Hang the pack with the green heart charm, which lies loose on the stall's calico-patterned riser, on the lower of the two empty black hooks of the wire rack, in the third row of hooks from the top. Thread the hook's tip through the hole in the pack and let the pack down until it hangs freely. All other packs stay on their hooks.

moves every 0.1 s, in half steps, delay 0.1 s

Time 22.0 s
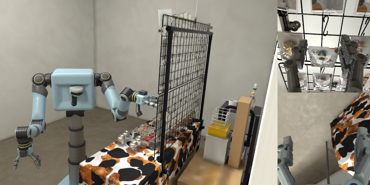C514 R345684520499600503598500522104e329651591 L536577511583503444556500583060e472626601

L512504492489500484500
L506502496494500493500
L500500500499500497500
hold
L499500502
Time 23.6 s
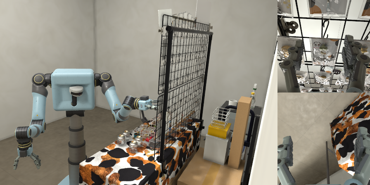C514 R345684519499600503598500522104e329651591 L539578509582488445556499583071e472629604

L463496525
L456492529506500507514
L456488530511498516500
L456480530513498521500
L453478532515498524500
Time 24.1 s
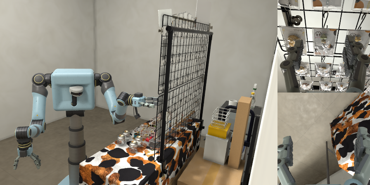C514 R345684520499600503598500522104e329651591 L529577515583496445555499583078e468633604

L451478531518498528500
L451476531519498531500
L456478529516498527500
L466482522513498521500
L480488515509498513500
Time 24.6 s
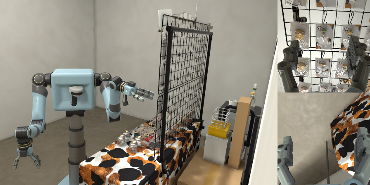C514 R345684519499600503598500522104e329651591 L516571523581524447555500584085e461625595

hold
L499498502
hold
hold
hold
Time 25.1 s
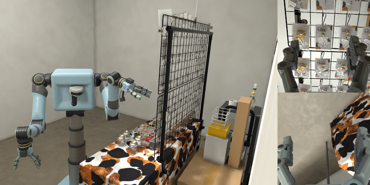C514 R345684520499600503598500522104e329651591 L514570525580531449554499584085e460622592

hold
hold
hold
hold
hold
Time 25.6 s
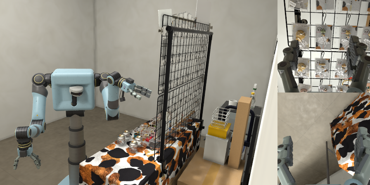C514 R345684520499600503598500522104e329651591 L514570525580531449554499584085e460621592

done
